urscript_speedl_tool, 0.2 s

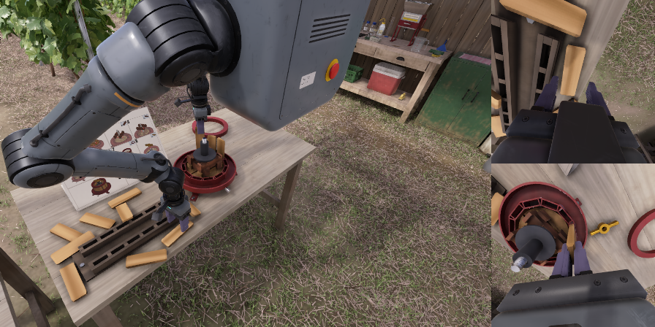R -152 624 974, 0 100 0, -29 0 96, 11. L -180 763 566, 0 100 0, 82 0 -57, 56. Base. Camera 1610, 5 63 77, 100 -8 0

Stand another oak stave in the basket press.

speedl(in_tool([-0.015, -0.008, 0.018, 0.00, 0.00, 0.00]), a=5) # right
rq_move(255) # right
speedl(in_tool([-0.005, 0.000, 0.088, 0.00, 0.00, 0.00]), a=5) # left
rq_move(103) # left
set_base([0.000, 0.000, 0.00])
